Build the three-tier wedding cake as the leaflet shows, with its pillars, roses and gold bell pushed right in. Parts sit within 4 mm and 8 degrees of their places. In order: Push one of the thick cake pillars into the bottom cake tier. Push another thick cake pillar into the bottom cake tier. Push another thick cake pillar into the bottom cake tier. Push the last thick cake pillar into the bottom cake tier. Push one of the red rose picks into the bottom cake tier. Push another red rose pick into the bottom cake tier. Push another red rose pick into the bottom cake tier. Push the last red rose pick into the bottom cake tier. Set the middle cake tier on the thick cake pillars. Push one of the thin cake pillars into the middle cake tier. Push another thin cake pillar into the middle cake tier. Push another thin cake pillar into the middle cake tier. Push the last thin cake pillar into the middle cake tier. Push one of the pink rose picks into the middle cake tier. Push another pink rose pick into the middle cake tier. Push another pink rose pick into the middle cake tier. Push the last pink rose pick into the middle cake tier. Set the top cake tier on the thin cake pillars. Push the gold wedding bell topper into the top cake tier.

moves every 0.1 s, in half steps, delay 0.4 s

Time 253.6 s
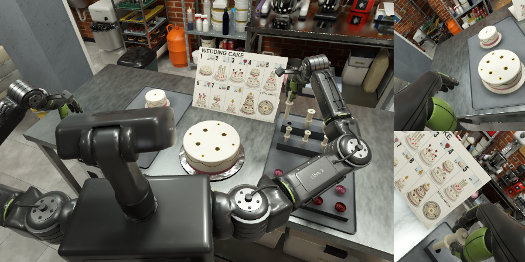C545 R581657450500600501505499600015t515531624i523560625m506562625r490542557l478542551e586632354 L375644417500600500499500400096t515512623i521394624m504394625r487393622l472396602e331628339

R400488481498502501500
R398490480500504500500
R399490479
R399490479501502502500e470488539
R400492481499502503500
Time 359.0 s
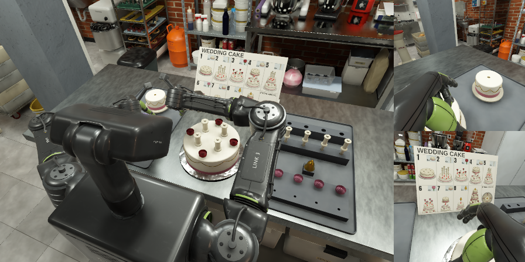C545 R482661444477589539581495559083t515497624i524595625m506596625r490540566l478539559e536614368 L429667458529582550573514434071t515511623i516395624m505454584r490459581l479461586e360639402

hold
hold
Ri499501500m500498500 Ll500500499
Rt500498500i497504500m499483496
Rt500494500i494507500m498464483
Rt500492499i493508499m499455461
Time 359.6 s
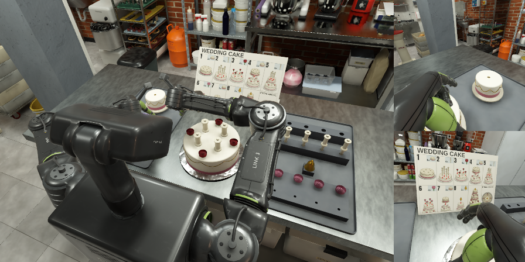C545 R482661444477589539581495559083t515497624i524595625m506596625r490540566l478539559e536614368 L429667458529582550573514434072t515512623i516394623m506456574r490460567l479461561e360639402

Rt501494499m501468459
Ri497502499
hold
Rt500499500m500499494
hold
Rm500500497
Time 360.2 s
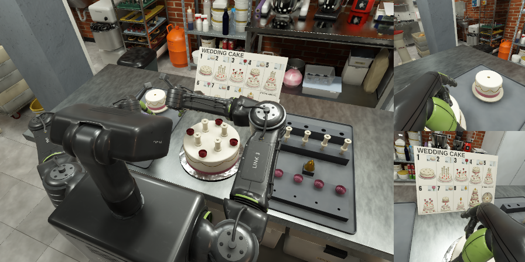C545 R482661444477589539581495559071t515490623i517604624m505546588r490540566l478539559e536614368 L429667458529582550573514434072t515512623i516394623m506456574r490460567l479461560e360639402

hold
hold
B499502500
B494508499
L501498497 B486518497
R493496494 B478528496
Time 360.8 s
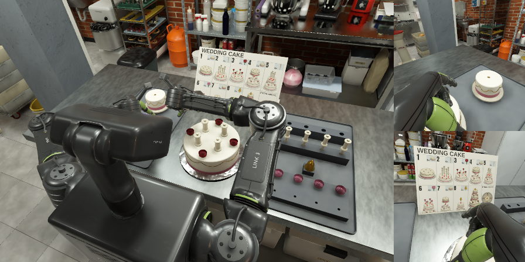C545 R482661444477589539581495559072t515487623i515605624m506543574r490540566l478539559e536614368 L429667458529582550573514434072t515512623i516394623m506456574r490460567l479461560e360639402

B472537495
B467544494
B463548493
B462551492
B462551492
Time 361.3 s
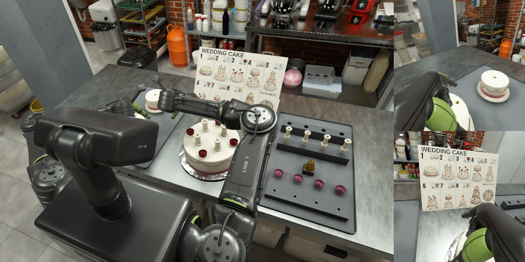C545 R473661441477589539581495558072t515487623i515605624m506543574r490540566l478539559e528614365 L421667455529582550573514433072t515512623i516395623m506456574r490460567l479461560e352639400

B463550492
B465546493
B469540494
B475532496
B482523497
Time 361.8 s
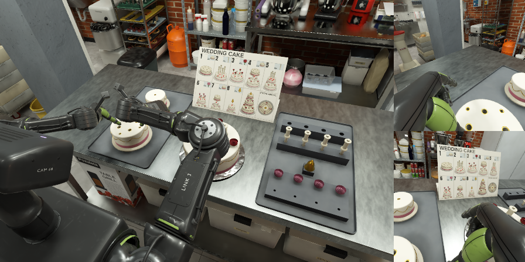C545 R446661433479589540583495556072t515487623i515605624m506543574r490540566l478539559e498614355 L394667448531581549571514431072t515512623i516394623m506456574r490460567l479461560e323640395

B490514498
hold
hold
hold
hold
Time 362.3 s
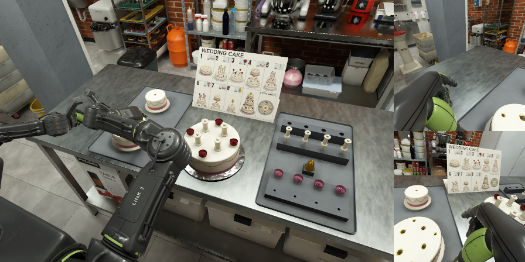C545 R423661426480589540584495554072t515487623i515605624m506543574r490540566l478539559e475614348 L371667442532581548570514430072t515512623i516394623m506456574r490460567l479461560e301640392

hold
hold
hold
hold
hold
